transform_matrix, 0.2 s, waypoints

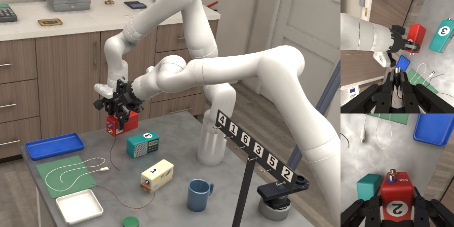R 378 -517 113, -1 0 -100, 29 -96 0, 49. L 409 -397 278, 18 -75 -64, -40 54 -74, 11. Camera 877 793 994, -42 -75 -51, -90 43 10
right matrix: 0.957 0.289 -0.005 0.378 0.289 -0.957 0.003 -0.517 -0.004 -0.004 -1.000 0.113; gripper: 0.049
left matrix: -0.901 -0.397 0.175 0.409 -0.385 0.544 -0.746 -0.397 0.201 -0.739 -0.643 0.278; gripper: 0.011

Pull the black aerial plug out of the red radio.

right matrix: 0.958 0.286 -0.001 0.380 0.286 -0.958 -0.002 -0.519 -0.002 0.002 -1.000 0.076; gripper: 0.040
left matrix: -0.901 -0.397 0.174 0.409 -0.384 0.545 -0.745 -0.397 0.201 -0.739 -0.643 0.278; gripper: 0.000
